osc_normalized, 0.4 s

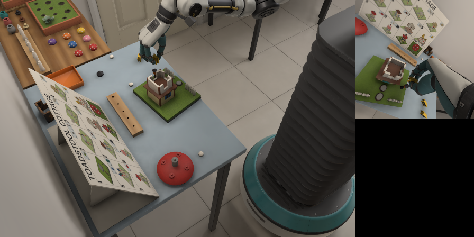R 536 -430 938, 0 0 -100, 100 0 0, 8, tips 15 35 124, 24 57 125, 6 58 125, -10 43 56, -22 41 51. Base. Camera 891 305 1684, -31 -51 -80, -85 53 -2

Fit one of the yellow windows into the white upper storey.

[-0.040, 0.280, 0.021, 0.006, 0.001, 0.210, 1.00, 0.000, 0.000, 0.000, 0.000, 0.000, 0.000, 0.000, 0.000, 0.000, 0.000, 0.000, 0.000, 0.000, 0.000, 0.000, 0.000, 0.000, 0.000]
